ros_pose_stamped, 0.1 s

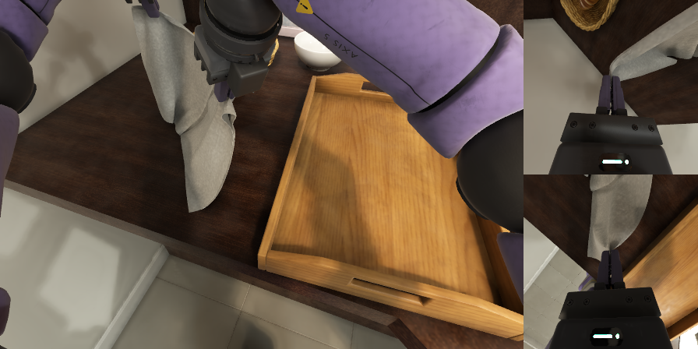R 398 173 173, 32 38 -87, 77 -64 0, 2. L 537 366 210, 55 29 -78, -72 -32 -62, 2. Camera 133 29 349, 62 22 -75, 34 -94 0
right_pose: {position: {x: 0.3978, y: 0.1727, z: 0.1734}, orientation: {x: -0.874, y: -0.413, z: -0.232, w: 0.108}}
right_gripper: {position: 0.0015}
left_pose: {position: {x: 0.5373, y: 0.3665, z: 0.2097}, orientation: {x: -0.796, y: 0.509, z: -0.162, w: 0.286}}
left_gripper: {position: 0.0018}

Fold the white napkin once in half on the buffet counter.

right_pose: {position: {x: 0.4128, y: 0.1658, z: 0.1958}, orientation: {x: -0.841, y: -0.478, z: -0.230, w: 0.106}}
right_gripper: {position: 0.0012}
left_pose: {position: {x: 0.5378, y: 0.3938, z: 0.2204}, orientation: {x: -0.777, y: 0.517, z: -0.170, w: 0.315}}
left_gripper: {position: 0.0000}
